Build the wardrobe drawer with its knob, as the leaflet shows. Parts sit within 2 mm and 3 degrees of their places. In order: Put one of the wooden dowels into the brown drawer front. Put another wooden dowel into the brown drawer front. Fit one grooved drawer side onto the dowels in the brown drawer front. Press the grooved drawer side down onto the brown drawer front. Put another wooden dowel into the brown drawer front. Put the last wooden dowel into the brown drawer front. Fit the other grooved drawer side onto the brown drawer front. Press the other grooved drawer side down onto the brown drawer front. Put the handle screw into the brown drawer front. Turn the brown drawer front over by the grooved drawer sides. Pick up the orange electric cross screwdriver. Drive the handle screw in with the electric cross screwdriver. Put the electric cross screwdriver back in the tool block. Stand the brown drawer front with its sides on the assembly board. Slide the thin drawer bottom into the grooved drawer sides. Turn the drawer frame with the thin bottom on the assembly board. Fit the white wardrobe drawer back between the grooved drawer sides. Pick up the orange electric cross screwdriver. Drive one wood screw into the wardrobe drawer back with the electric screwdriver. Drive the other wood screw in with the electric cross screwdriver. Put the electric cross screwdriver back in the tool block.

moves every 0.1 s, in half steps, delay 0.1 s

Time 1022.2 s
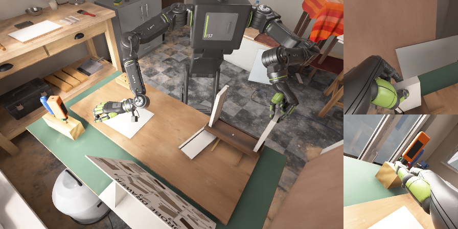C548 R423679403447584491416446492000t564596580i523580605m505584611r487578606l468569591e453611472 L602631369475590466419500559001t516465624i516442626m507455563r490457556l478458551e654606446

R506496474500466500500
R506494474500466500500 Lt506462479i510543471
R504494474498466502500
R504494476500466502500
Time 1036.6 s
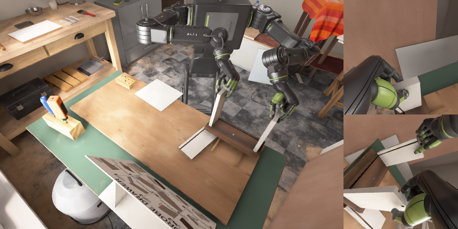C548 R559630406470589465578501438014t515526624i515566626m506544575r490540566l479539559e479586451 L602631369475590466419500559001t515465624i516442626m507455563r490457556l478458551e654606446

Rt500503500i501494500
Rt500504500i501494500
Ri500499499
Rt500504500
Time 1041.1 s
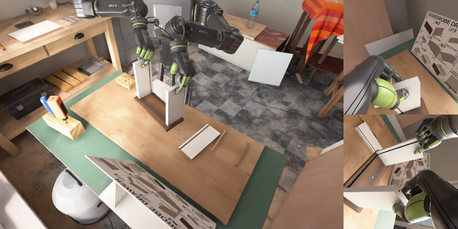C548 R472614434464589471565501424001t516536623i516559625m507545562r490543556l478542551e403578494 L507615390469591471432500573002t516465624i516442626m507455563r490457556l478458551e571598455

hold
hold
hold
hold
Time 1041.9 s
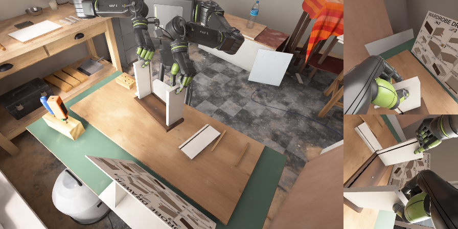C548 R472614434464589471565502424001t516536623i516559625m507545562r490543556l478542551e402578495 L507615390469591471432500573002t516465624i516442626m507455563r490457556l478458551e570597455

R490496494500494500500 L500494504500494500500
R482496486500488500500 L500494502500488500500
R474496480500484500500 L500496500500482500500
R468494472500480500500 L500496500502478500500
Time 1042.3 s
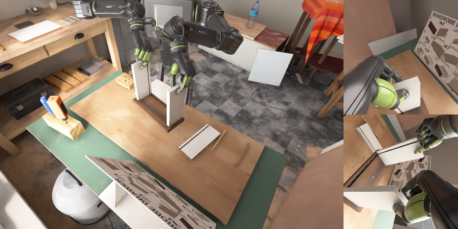C548 R469614431466589469570502429001t516536623i516559625m507545562r490543556l478542551e401579496 L508615390471591469427500568002t516465624i516443626m507455563r490457556l478458551e569597454

R466494466500476500500 L500496500502476500500
R466496464500476500500 L500494500500476500500
R466496464500476500500 L498494500500476500500
R468496464500476500500 L498494500500476500500
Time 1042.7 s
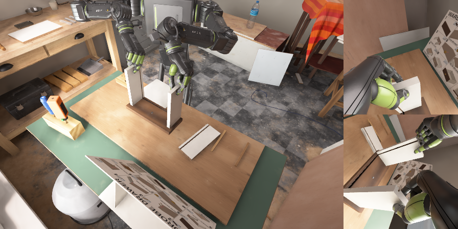C548 R462614422472589464581502442001t516536623i516559625m507545562r490543556l478542551e397583498 L507615389477591465416499554002t516465624i516443626m507455563r490457556l478458551e563596453

R468496464500476500500 L498496502502474498500
R470496462500476500500 L498496502502474498500
R470496462502476500500i509461476 L498496502500476500500
R473498460502476500500 L498496502500476500500
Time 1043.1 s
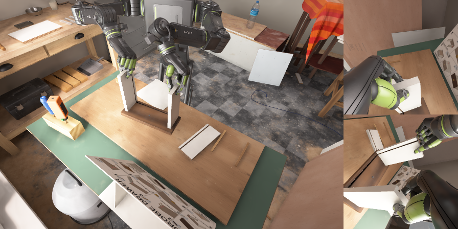C548 R456614413480589460591501458001t516537623i516559625m507545562r490543556l478542551e397587498 L506615388484591463407500538002t516466624i516443625m507455563r490457556l478458551e554595453

R473496460500476502500 L496496502502474500500
R473496460500476502500 L494496502502474500500t507461478e458454505
R474498462502476500500 L494496504500476500500e464454508
R480504468502480500500 L498500504500478500500
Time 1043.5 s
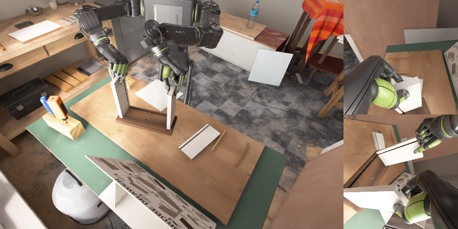C548 R451614403489590458597501476001t516537623i516560625m507545562r490543556l478542551e402589493 L504615388492592461402499520002t516466624i516443625m507455563r490457556l478458551e546590454

R484512474500484502500 L498510504502482500500e462496508
R488520484500490502500 L500520504500488500500e476500504
R494528494500494502500t504536480i509460475 L504526504500494500500
R498530502 L506528502
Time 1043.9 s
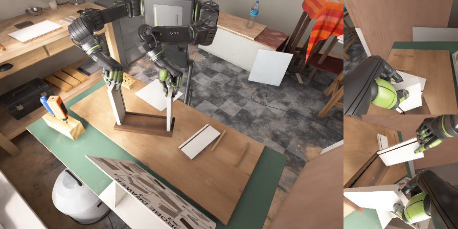C548 R448619397494590457599500488001t516537623i516560625m507545562r490543556l478542551e409592488 L503620388496592461400500508002t515466624i516443625m507455563r490457556l478458551e540588455

R498526504 L506526502
R498518506 L506520504
R498512506 L508512504
hold
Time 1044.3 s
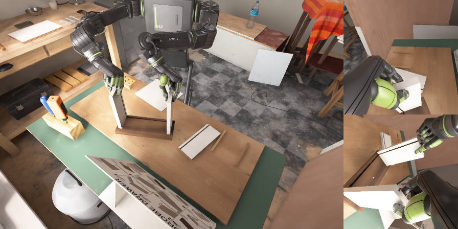C548 R448624396494590457599501488001t516537623i516560625m507545562r490543556l478542551e409594488 L503625388496592461400499508002t515466624i516443625m507455563r490457556l478458551e540591455

hold
R500496506
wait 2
R500498504 L508498502500498500500
R502500502 L510502500
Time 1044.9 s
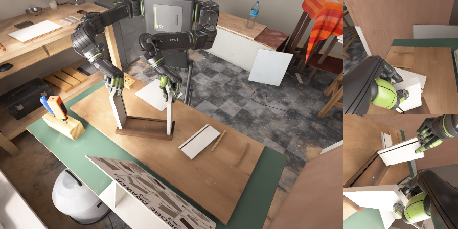C548 R448625396494590456599501488001t516537623i516560625m507545562r490543556l478542551e408595488 L503625388496592461400499508002t515466624i516443625m507455563r490457556l478458551e540592455

R504506500 L512506500
R506510500500498502500 L514510498
R506512500 L514512500500498500500
R506512502e508500496 L514512502498498500500
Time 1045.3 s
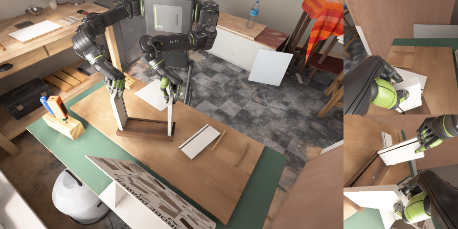C548 R449627395494590456599501489001t516537623i516560625m507545562r490543556l478542551e410596488 L504627388497592461400499508002t515466624i516443625m507455563r490457556l478458551e541593455

R504510508498500502500 L512510508496498500500
R502506516494500502500 L510508514494498500500
R502504522490500502500 L510502522492500502500
R502500528488500504500 L510500526488500502500e530502494
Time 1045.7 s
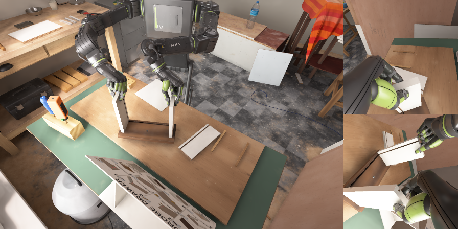C548 R450630396495589454599501489001t516537623i516560625m507545562r490543556l478542551e408597489 L505630388497591458400500506002t515466624i516443625m507455563r490457556l478458551e543595454

R502500532488500504500 L510500528488500502500e530494496
R504502532490500502500 L510500530488500502500e528488498
R504502530490500502500 L510502528490500502500e524486498
R502502526492502502500 L510502524492500500500e514490498
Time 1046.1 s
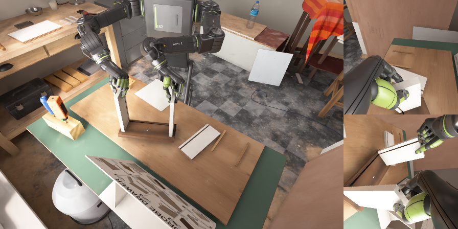C548 R451630401493584446599501490001t516537623i516560625m507545562r490543556l478542551e400600495 L506631394496586450400499507002t515466624i516443625m507455563r490457556l478458551e550595453

R502500520494502502500 L508500518494500500500e512496500
R502500514496500502500t503535481 L508500510e508496500
L506500506
L506500504500498500500
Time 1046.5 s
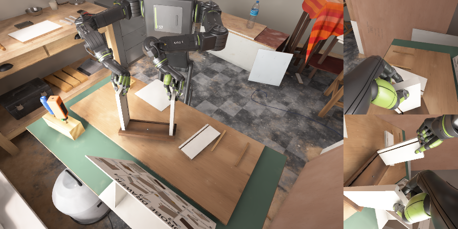C548 R451630405493581442599501489001t516537623i516560625m507545562r490543556l478542551e396601498 L506631397495584445400499507002t515466624i516443625m507455563r490457556l478458551e553593453

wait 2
Lt506469486i507533482
Lt502489497i502512496
Lt500501500i500499500
Lt500502500i499496500
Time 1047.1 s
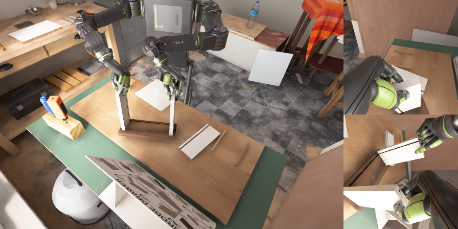C548 R451631405493581442599501489001t516537623i516560625m507545562r490543556l478542551e396601498 L506631397496583445400499506003t515467624i516444625m507455563r490457556l478458551e553593453

L504502502t500503499i499494500
Lt500511499i499484500m500502503r500502503l500502504
Lt500511499i499487500m500501503r500503504l500501503
Lm500501507r500502507l501502506
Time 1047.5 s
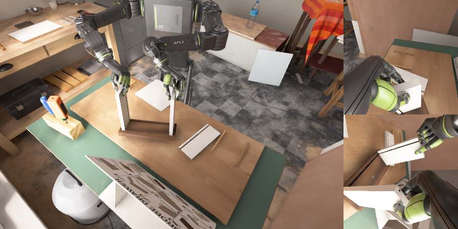C548 R451631405492581442599501489001t516537623i516560625m507545562r490543556l478542551e395601498 L507631397496583445400499506017t515476624i515432626m507456564r490458558l478459553e553593453

Lt500502501i500498500m500501507l501500503
Lt500498501m499500507r500500504l500500503
Ll500500502
L502492506m500500502r500500503
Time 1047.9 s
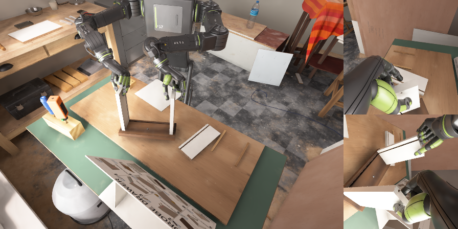C548 R451631405493581442599501489001t516537623i516560625m507545562r490543556l478542551e395601498 L507631397496584445400499506023t515481624i515427625m507457572r490460563l478460557e553593453

L502486512r500500503e504482502
L502476518m500500501r500500502l501500501e502464502
L504466522e506456504
L504462524e508456506
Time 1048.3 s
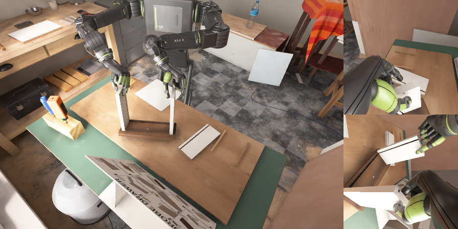C548 R451631405493581442599501489001t515537623i516559625m507545562r490543556l478542551e395601498 L507629399496584445400499506022t515479625i515427625m506457574r490460567l478460558e554589453

L504468524r500500499l500501501e504462506
L504472518e502466506
L502482512
L502492508
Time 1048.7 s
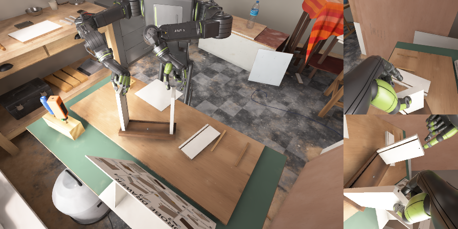C548 R451631405492581442599501489001t515537623i516559625m507545562r490543556l478542551e395601498 L508621404496583445400499506022t515479625i515427625m506457574r490460566l479461560e555579455

hold
hold
hold
hold
hold
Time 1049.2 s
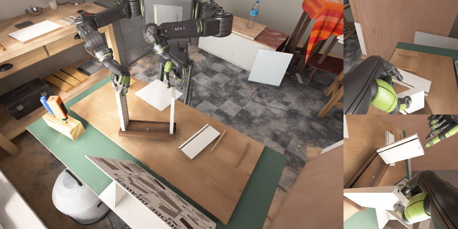C548 R451631405493581442599501489001t515536623i516559625m507545562r490543556l478542551e395601498 L508621404496584445400499506022t515479625i515427625m506457574r490460566l478461560e555579455

L502498500
hold
L502498502
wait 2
R500498508496500500500
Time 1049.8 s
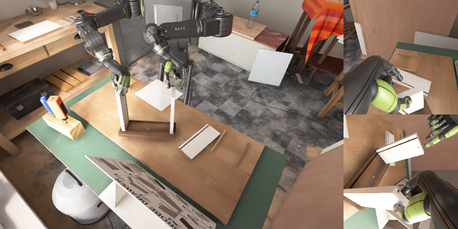C548 R451631405493581442599501489001t515536623i516559625m507545562r490543556l478542551e395601498 L508621404496584445400499506022t515479625i515427625m506457574r490460566l478461560e555579455

R502502516494500500500
R502504524490500502500
R502508532486500502500
R502512538482500502500
